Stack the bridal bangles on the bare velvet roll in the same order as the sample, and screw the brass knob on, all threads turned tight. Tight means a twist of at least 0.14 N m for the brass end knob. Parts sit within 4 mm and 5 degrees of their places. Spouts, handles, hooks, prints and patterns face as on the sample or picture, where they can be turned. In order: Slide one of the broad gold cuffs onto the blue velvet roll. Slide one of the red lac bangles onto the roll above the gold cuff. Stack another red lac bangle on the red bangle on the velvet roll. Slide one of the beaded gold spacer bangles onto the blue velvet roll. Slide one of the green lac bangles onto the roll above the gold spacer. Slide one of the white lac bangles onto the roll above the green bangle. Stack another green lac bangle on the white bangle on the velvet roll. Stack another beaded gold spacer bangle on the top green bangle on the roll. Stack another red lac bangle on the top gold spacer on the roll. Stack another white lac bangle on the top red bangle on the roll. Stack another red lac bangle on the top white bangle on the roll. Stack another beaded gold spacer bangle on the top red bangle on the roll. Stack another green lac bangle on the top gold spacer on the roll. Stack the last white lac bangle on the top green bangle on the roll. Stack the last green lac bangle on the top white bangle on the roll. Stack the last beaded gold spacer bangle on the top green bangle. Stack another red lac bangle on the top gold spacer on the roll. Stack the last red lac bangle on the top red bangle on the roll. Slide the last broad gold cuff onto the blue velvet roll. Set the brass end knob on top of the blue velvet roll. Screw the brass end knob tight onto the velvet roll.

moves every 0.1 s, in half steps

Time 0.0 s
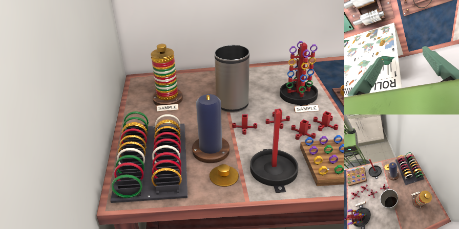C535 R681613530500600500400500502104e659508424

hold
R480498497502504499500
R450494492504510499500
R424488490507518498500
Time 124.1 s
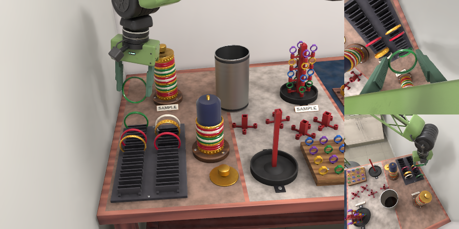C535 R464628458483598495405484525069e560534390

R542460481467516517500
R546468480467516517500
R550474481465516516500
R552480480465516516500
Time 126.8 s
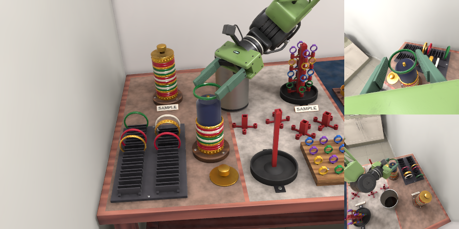C535 R509620440425534443440500580069e600516408

R499546504
R499568504
R502574500
R500568500
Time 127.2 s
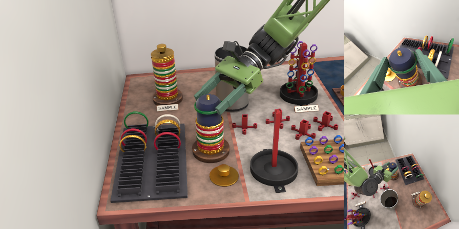C535 R509633441425534443440500580069e597524413

R500546500
R500522498
hold
hold
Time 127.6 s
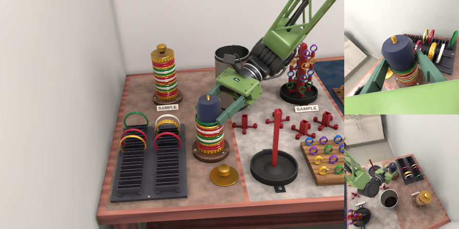C535 R509640441425534443440500580069e595528415

hold
R500500500500500500511
hold
hold
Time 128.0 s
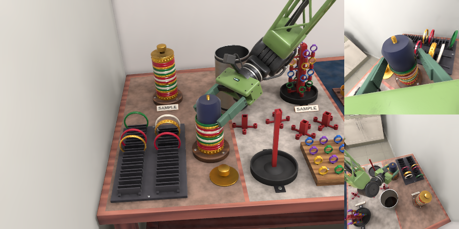C535 R509639441425534443440500580080e595528415

R500500500
R500486500
R500464500
R500452500507496498500
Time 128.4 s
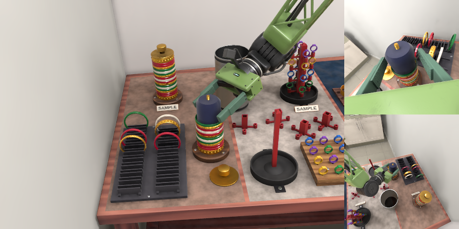C535 R509634441425535443440500580080e596526414

R500454500519490490500
R500456500526486486500
R498450500531486485500
R493454504533484483500
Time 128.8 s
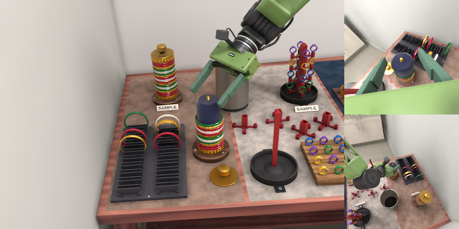C535 R509624441436553445431491572080e598515405

R485458509533484483500
R475466517533484483500
R468476523531484483500
R461486525531484483500
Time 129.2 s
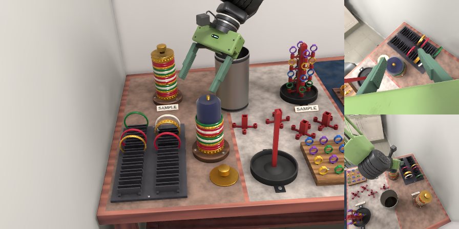C535 R503618445450573453421484559080e595510397

R460496529532486485500
R460502529532486485500
R460512529533484483500
R460522527533484483500
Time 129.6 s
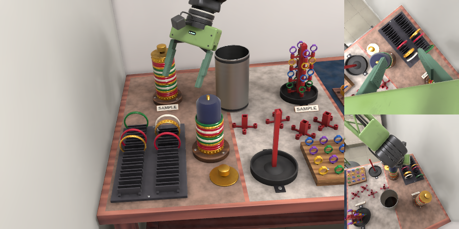C535 R494619451465588468413481545080e587513394

R463528526532486485500
R467532525532486485500
R470538523533484483500
R474544520533484483500
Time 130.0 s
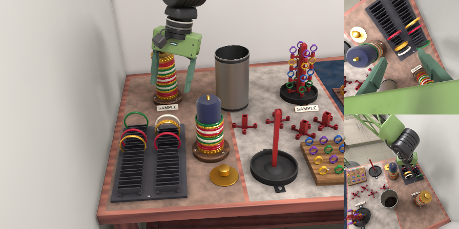C535 R487626457479597488406483530080e577518391

R479548519533484483500
R484550517533484483500
R487552511531486483500
R493554511531486483500
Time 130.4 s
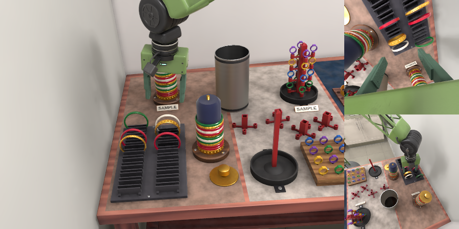C535 R483637460491599509402490515080e568523387

R496554509533484483500
R499552506533484483500
R501552502531486485500
R501554502523490489500
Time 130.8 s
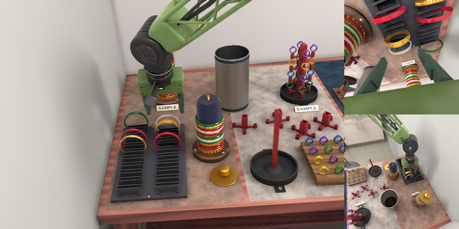C535 R483647462499596529400498503080e561526382

R502560500512494495500
R502558499
R502548500
R500534500
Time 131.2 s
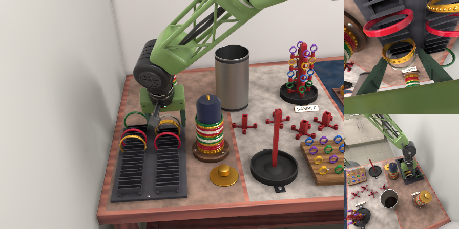C535 R483660462500594534400500501080e557531383

hold
hold
hold
R500502500
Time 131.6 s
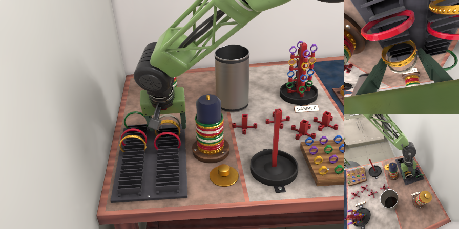C535 R483660462500594534400500501080e557532384

hold
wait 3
R501500502500500500486
hold
R500500500
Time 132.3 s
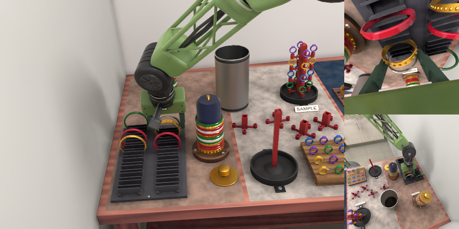C535 R483661462500594534400500501069e557532384

hold
hold
hold
R500494500500500500496
R500480500
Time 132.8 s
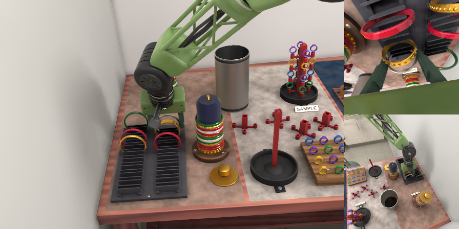C535 R483660462500594534400500501069e557532384

R500462500
R500450500
R500448498493504502500
R500452498481510510500
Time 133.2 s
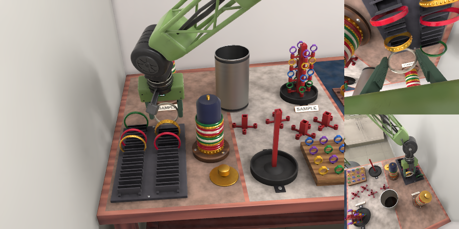C535 R483650462500595533400499502069e560527382

R499454498472514514500
R499454498467514517500
R499454496467516517500
R501456496467516517500
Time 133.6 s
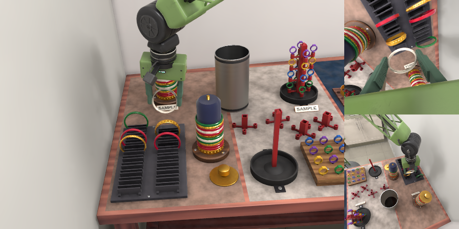C535 R483639461490599509402489516069e566525387

R502456492467516517500
R506458491467516517500
R511456490467516517500
R513458489467516517500
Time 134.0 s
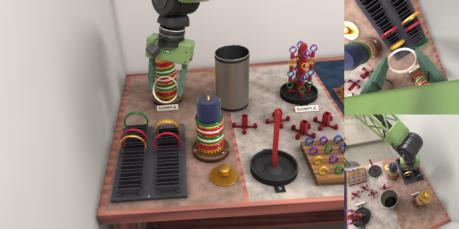C535 R484629459478597487407483532069e573523392

R518462486467514517500
R521464481467514517500
R526468480467516517500
R530474479467516517500
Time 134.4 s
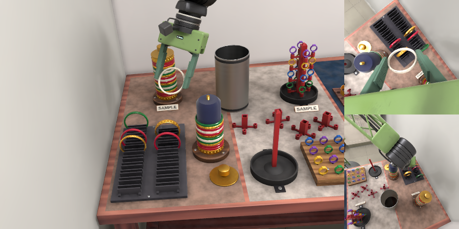C535 R488622455465589470413481544069e581519396

R532480477467516517500
R533484473467516517500
R535488474468516515500
R535496474468514515500
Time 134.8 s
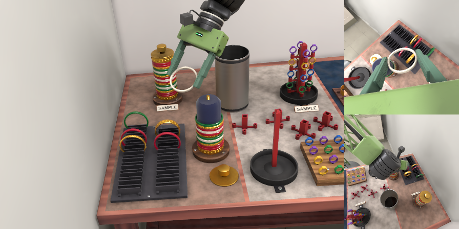C535 R496618449449572454422484561069e590515399

R535500476467514517500
R537502474467516517500
R537506476467516517500
R535510476467514517500
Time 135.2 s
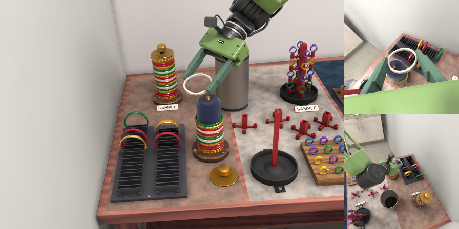C535 R504619444434552445432491573069e597514403

R530514481468514515500
R523512483469514515500
R515508489479510511500
R507506498488506505500
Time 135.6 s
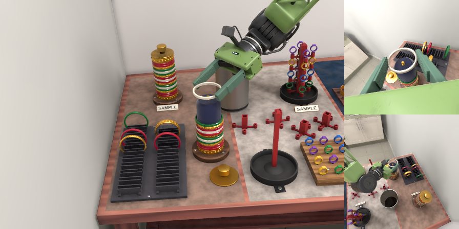C535 R509621441425535443440500580069e600517408

hold
hold
hold
hold
R500516498
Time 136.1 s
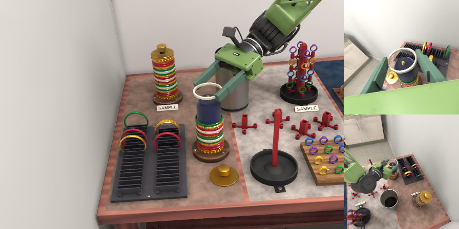C535 R509622441425534443440500580069e600517408

R500536498
R500558500
R500566500
R500556500
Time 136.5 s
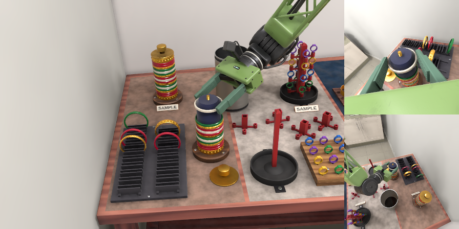C535 R509633441425534443440500580069e597524413

R500536500
R500518500
hold
hold
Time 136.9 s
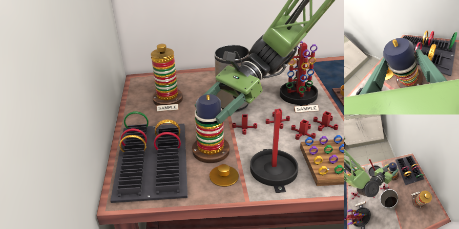C535 R509638441425534443440500580069e596527415

hold
R500500500500500500511
hold
hold
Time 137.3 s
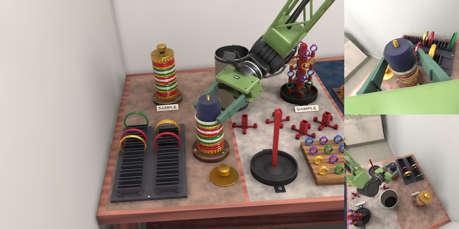C535 R509638441425534443440500580080e596527414

hold
R500496500
R500476500
R500456500502498499500
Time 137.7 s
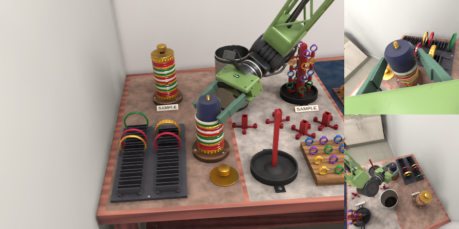C535 R509636441425534443440500580080e596525414

R500446500514494493500
R498446501524488487500
R486446507531484485500
R471454518532484485500
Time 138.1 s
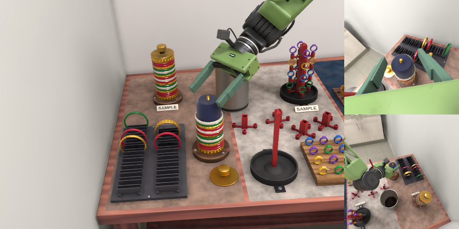C535 R508624441433549444433493574080e598516405

R455466522531484485500
R449474524531486483500
R446486528533486483500
R446490528532484485500
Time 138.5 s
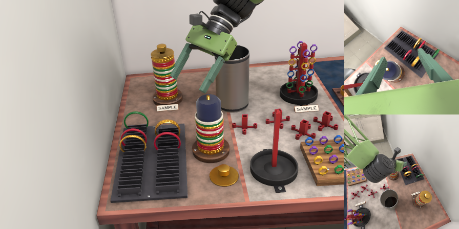C535 R499618446444566450425486565080e592514399

R443500529532484485500
R443504529533486483500
R443508529533486483500
R445514530533484483500
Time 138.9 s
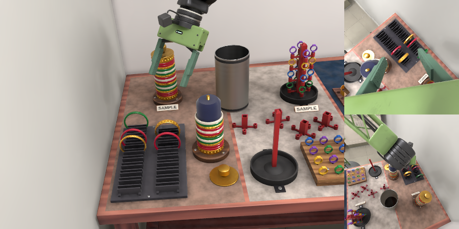C535 R486618453459583463416482551080e581520397

R446518528532484485500
R446522526531486485500
R450528527533486483500
R450536527533484483500
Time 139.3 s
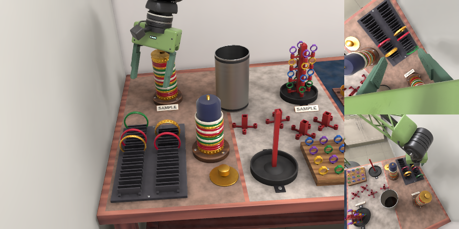C535 R473623460475595483408482534080e569529394

R453538525533484483500
R457544524533484483500
R464550520532484485500
R469556519532484485500
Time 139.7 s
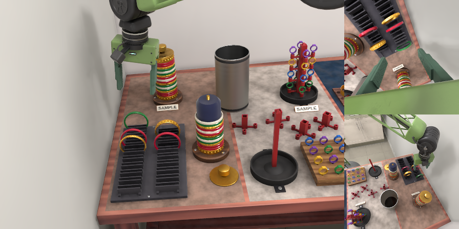C535 R464631465488599504403487518080e557538391

R478562513533484483500
R483564510533484483500
R492562506531486483500
R499564504529488484500
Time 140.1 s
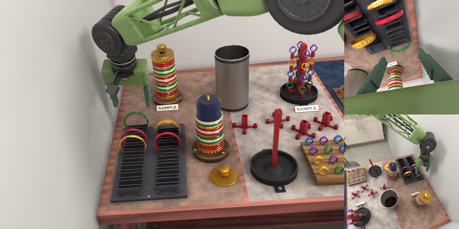C535 R460642467497597524400495506080e549545386

R502564500518492492500
R502562499
R504558501
R502546499
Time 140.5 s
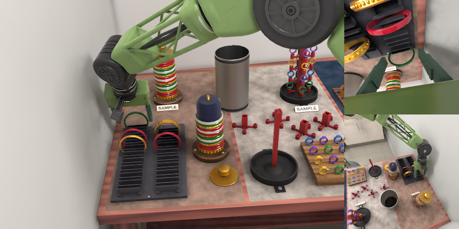C535 R460658468500594535400500501080e545550385

R502524499
hold
hold
hold
R500500500
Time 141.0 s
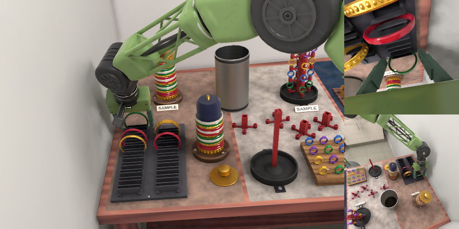C535 R460661468500594534400500501080e545551386

R500500500500500498486
hold
hold
hold
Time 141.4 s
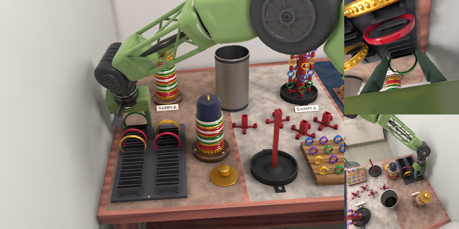C535 R460661468501594535400500501069e545551386

R500498500
R500486500500500500496
R500472500
R500456500
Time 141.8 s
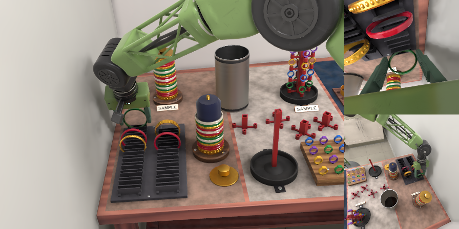C535 R460658468501594535400500501069e545550385

R500446500498500501500
R499440498486506507500
R499438498474512512500
R500440498469514515500
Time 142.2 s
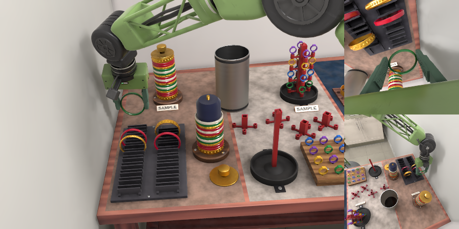C535 R460643467497597523400495507069e549545386

R504438493469516517500
R511440490467516517500
R517442488467516517500
R525448483467516517500
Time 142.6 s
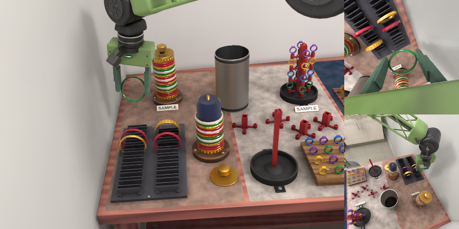C535 R462632466487599503403487520069e556541392

R532452479467516517500
R541458477465516516500
R545466476465514516500
R548472473467514517500
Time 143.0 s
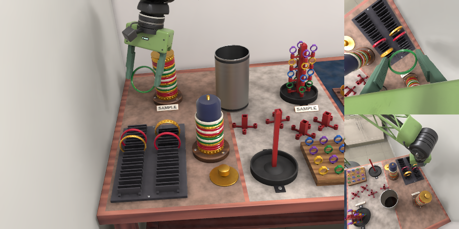C535 R470622461474595482408482535069e567532395

R550478471467516517500
R552482472467516517500
R554488472465516516500
R554492472465516516500
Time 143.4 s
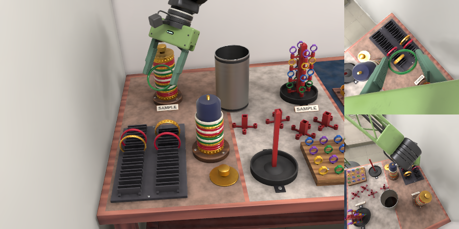C535 R481618455459584464416481550069e579523398

R554496472467516517500
R555498470468516515500
R554500472468514515500
R554504474467514517500
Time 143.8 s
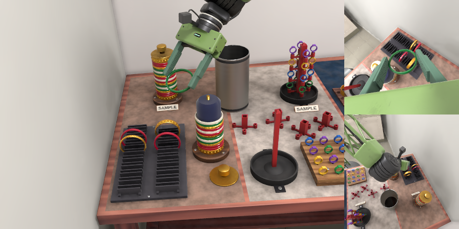C535 R493617448445568451425485564069e589517401

R554506474467516517500
R554508474468516515500
R551510476468514515500
R542512479468514515500
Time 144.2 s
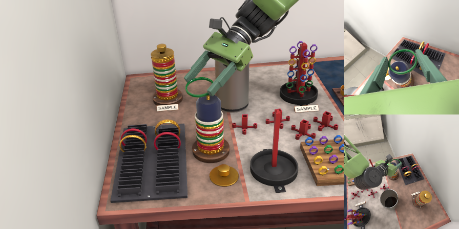C535 R504619443431547444435494575069e598515405

R532510485472512514500
R518506492484508508500
hold
hold
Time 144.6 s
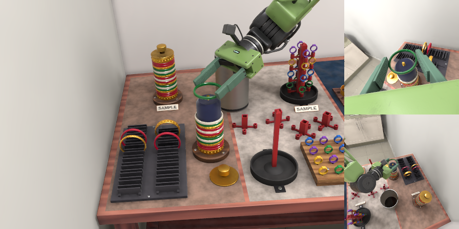C535 R509620441425535444440500580069e600516408

hold
R499518498
R499536498
R498556500
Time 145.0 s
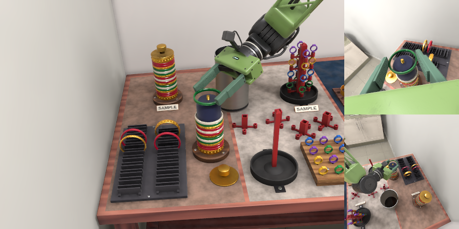C535 R508626441425535444440500580069e599518409

R500562500
R500554500
R500538500
R502518499
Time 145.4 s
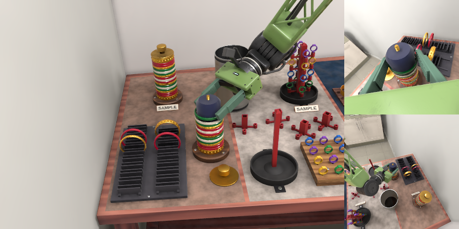C535 R509635441425535444440500580069e596525413

hold
hold
hold
R498500500500498502511
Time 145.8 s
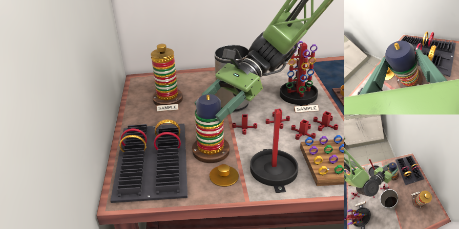C535 R509636441425535444440500580069e596525414

hold
R500502500500500500500
hold
R500496500
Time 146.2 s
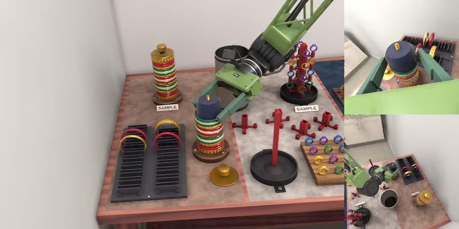C535 R509636440425534443439500580080e596526414

R500476502
R500454500
R500446498510496494500
R496450499519490490500
